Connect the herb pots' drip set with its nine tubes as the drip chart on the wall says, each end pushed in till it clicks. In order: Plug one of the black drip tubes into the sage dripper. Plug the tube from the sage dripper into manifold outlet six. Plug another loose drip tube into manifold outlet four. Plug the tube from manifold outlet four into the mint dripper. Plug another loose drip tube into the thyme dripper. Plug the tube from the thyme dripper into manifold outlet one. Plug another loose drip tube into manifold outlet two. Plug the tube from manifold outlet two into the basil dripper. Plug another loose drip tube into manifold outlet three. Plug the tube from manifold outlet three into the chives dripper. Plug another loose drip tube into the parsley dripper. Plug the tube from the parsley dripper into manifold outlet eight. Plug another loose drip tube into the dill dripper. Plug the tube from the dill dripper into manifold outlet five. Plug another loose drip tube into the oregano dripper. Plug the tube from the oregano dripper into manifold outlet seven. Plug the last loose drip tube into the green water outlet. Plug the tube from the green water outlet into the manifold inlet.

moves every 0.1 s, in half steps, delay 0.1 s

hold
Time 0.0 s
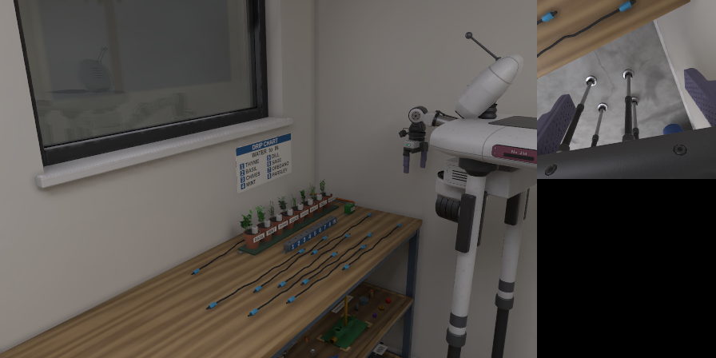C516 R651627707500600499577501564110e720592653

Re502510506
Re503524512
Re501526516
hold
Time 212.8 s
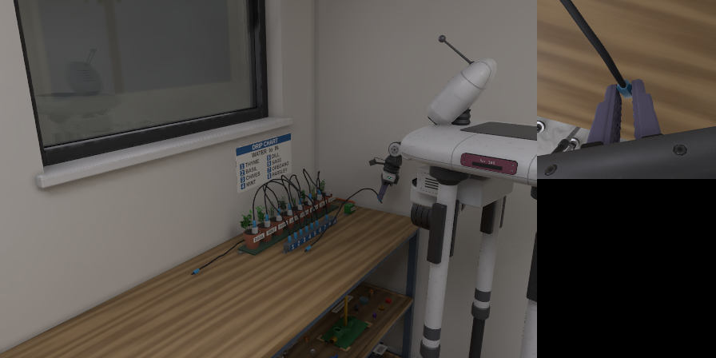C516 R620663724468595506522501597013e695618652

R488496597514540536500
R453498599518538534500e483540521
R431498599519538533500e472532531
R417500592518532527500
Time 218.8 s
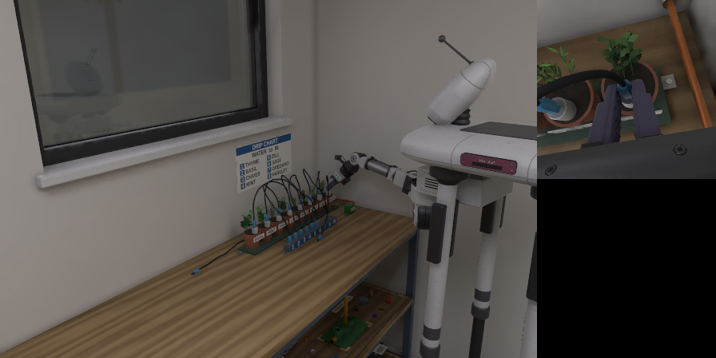C516 R570670784446573542562501579013e645635680

hold
hold
hold
R500500500
hold
hold
hold
R500500500500500500513
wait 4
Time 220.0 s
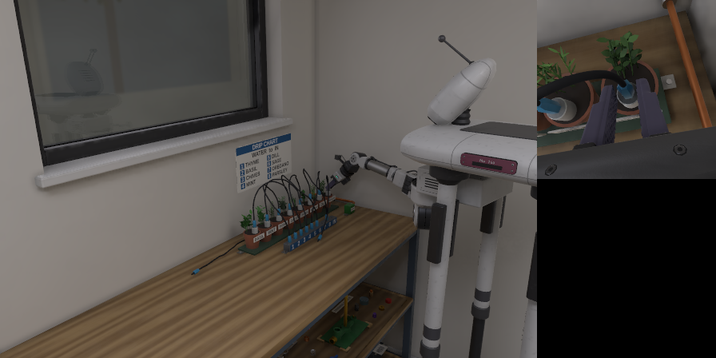C516 R570670784446573542562501579026e644635680

R507496496
R517490486501500502500
R538484470
R557484455500500500497
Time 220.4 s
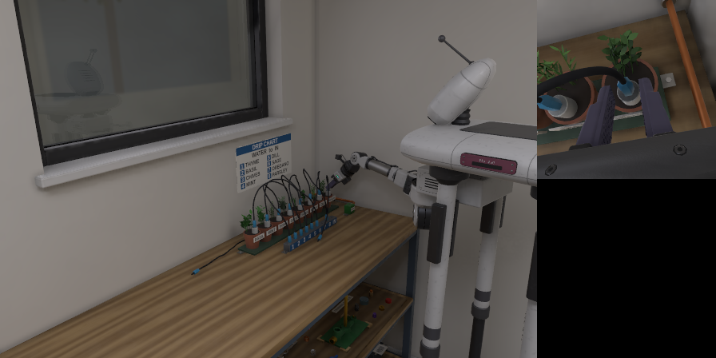C516 R572669782445572543562501579026e651635679

R578486441e610500463
R592488429e619502452
R598490420499500498500e620500442
R592492415495504496500
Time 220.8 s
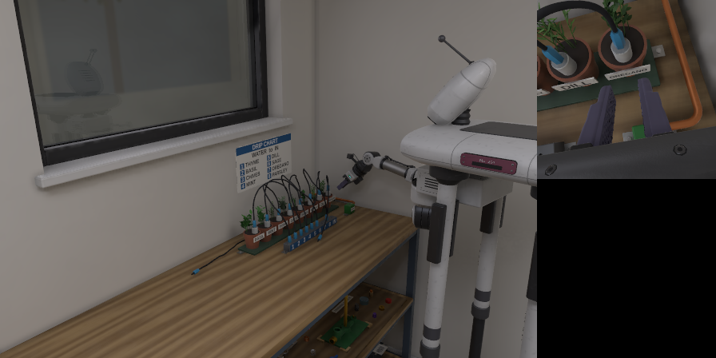C516 R586666772446572543562500578023e668635673

R578496412491512489500
R562498408484520484500
R536500406478528481500
R510502407473536477500e514420486
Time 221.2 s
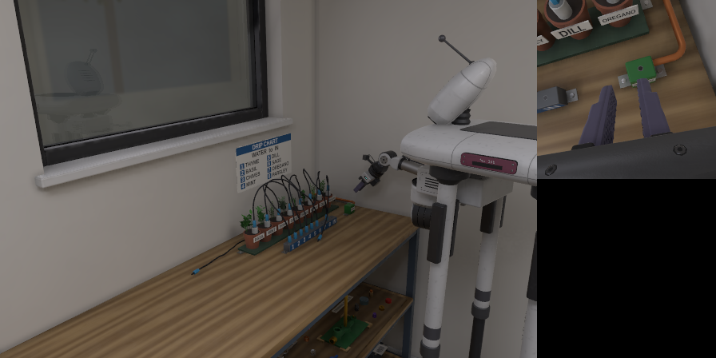C516 R602664755454577543568500573023e687633661

R482502408466542475500
R460500411463544474500
R445500414461544478500
R437500417461544481500e421446543
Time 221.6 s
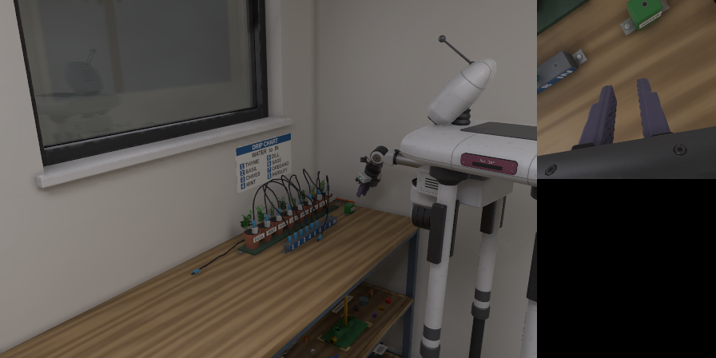C516 R600665736478591535586501552023e685618661

R434500419459544486500e418460543
R433500417459544489500e420474539
R433502417458544492500e425492536
R436502418458542494500e433502530
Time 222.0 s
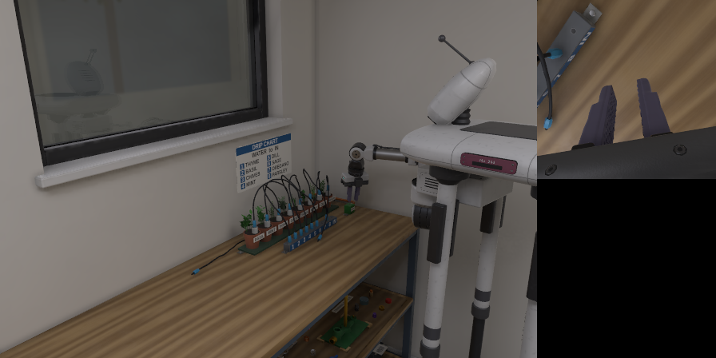C516 R588664719496599512597501523023e669610670

R433504422456542498500e440508526
R434506426455544501500
R431516440457544504500
R429528458460544508500
